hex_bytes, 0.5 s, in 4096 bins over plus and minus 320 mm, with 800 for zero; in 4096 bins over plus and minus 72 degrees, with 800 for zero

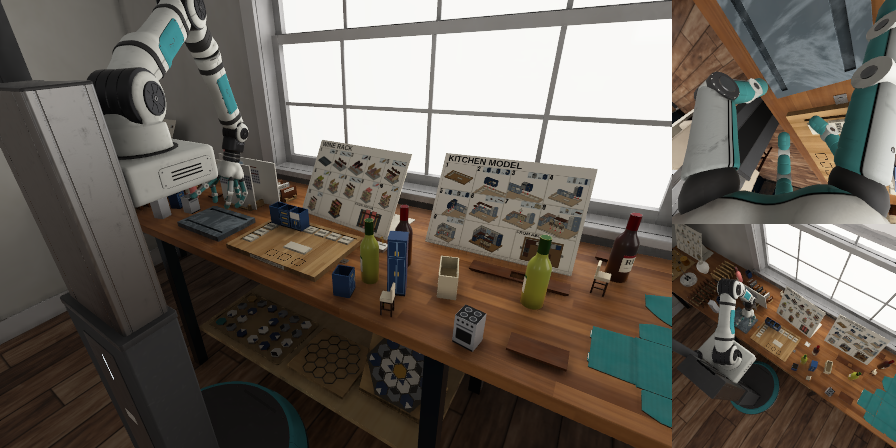R -430 491 1205, -26 93 -27, 87 10 -48, 70, tips 0 -43 147, 112 -36 130, 26 35 147, -25 35 147, -112 -37 130. Base. Camera 614, -3 45 89, 100 6 0

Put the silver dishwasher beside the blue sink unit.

7FE8077FE8038017FF8E180080080080080080080080080080080080080080080080092F800
